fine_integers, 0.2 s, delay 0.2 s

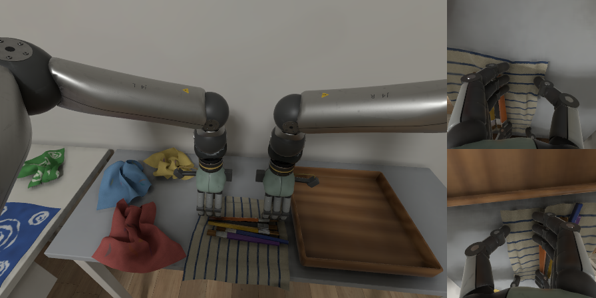R 513 -100 20, -6 0 -100, -100 1 6, 37, tips 0 -29 145, 23 26 147, 0 26 147, -23 26 146. L 510 73 19, -5 1 -100, 100 -1 -5, 41, tips 0 31 145, 23 -29 147, 0 -29 146, -23 -29 147. Base. Camera 138 7 550, 75 7 -65, 9 -100 0
51274,-9955,1958,21821,-22054,-611,3743,0,-2893,14504,2303,2621,14657,0,2620,14668,-2303,2622,14646,50955,7312,1949,-21986,-21790,487,4144,0,3061,14494,2303,-2882,14680,0,-2854,14613,-2303,-2902,14702,0,0,0

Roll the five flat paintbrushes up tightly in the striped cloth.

51757,-9935,1665,21793,-22022,-644,4597,0,-3560,14562,2303,2745,14653,0,2745,14663,-2303,2746,14641,50912,7352,1703,-21948,-21736,568,4323,0,3201,14581,2303,-2932,14671,0,-2887,14618,-2303,-2899,14629,-8,-1,0
